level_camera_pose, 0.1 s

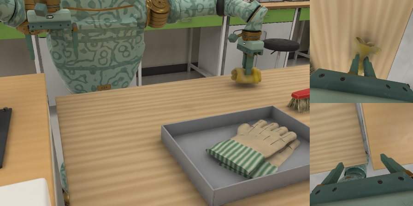R -292 225 823, 0 100 0, -94 0 -35, 110. L 354 350 1048, 1 100 -1, -21 1 98, 15. Camera 412, 0 42 91, 100 -1 0
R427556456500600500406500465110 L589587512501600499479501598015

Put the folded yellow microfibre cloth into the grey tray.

L587578509500600499475501597007
